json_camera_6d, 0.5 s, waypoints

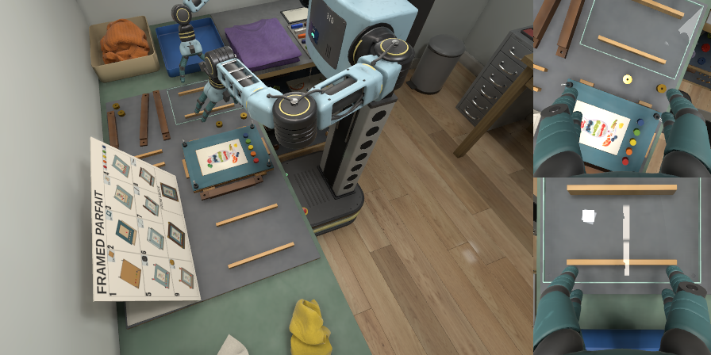R -283 -424 1217, 14 80 59, -94 30 -18, 112, tips 19 -66 131, 19 66 131, -19 66 131, -19 -66 131. L -165 -242 990, -20 30 93, 77 -54 33, 112, tips 19 66 131, 19 -67 131, -19 -67 131, -19 66 131. Base. Camera 1636, -1 -54 -84
{"right": {"position": [-0.283, -0.424, 1.217], "rotation": [0.320, 0.524, -0.790, -0.937, 0.297, -0.182], "gripper": 0.112, "thumb": [0.019, -0.066, 0.131], "index": [0.019, 0.066, 0.131], "middle": [-0.019, 0.066, 0.131], "ring": [-0.019, -0.066, 0.131]}, "left": {"position": [-0.165, -0.242, 0.990], "rotation": [-0.604, -0.788, 0.121, 0.772, -0.540, 0.335], "gripper": 0.112, "thumb": [0.019, 0.066, 0.131], "index": [0.019, -0.067, 0.131], "middle": [-0.019, -0.067, 0.131], "ring": [-0.019, 0.066, 0.131]}, "base": [0.000, 0.000, 0.000]}

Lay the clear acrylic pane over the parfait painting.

{"right": {"position": [-0.282, -0.424, 1.217], "rotation": [0.318, 0.521, -0.792, -0.937, 0.299, -0.180], "gripper": 0.112, "thumb": [0.019, -0.065, 0.131], "index": [0.019, 0.066, 0.131], "middle": [-0.019, 0.066, 0.132], "ring": [-0.019, -0.066, 0.131]}, "left": {"position": [-0.212, -0.273, 1.097], "rotation": [-0.325, -0.933, 0.152, 0.938, -0.297, 0.181], "gripper": 0.112, "thumb": [0.019, 0.066, 0.131], "index": [0.019, -0.066, 0.131], "middle": [-0.019, -0.066, 0.131], "ring": [-0.019, 0.066, 0.131]}, "base": [0.000, 0.000, -0.001]}
